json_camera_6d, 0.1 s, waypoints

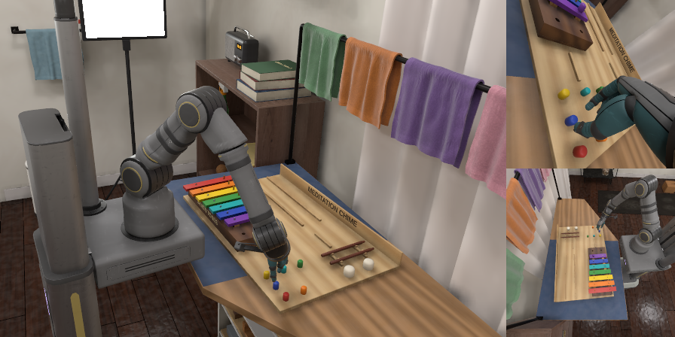R 61 271 1217, -4 90 44, 41 -39 82, 14, tips 12 21 105, 13 58 105, 5 37 62. Base. Camera 838, 4 -90 -44
{"arm": {"position": [0.061, 0.271, 1.217], "rotation": [-0.910, -0.215, 0.355, 0.413, -0.386, 0.825], "gripper": 0.014, "thumb": [0.012, 0.021, 0.105], "index": [0.013, 0.058, 0.105], "middle": [0.005, 0.037, 0.062]}, "base": [0.000, 0.000, 0.000]}

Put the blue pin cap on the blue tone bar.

{"arm": {"position": [0.060, 0.295, 1.231], "rotation": [-0.910, -0.215, 0.355, 0.413, -0.387, 0.825], "gripper": 0.014, "thumb": [0.012, 0.021, 0.105], "index": [0.013, 0.058, 0.105], "middle": [0.005, 0.037, 0.062]}, "base": [0.001, 0.000, 0.001]}
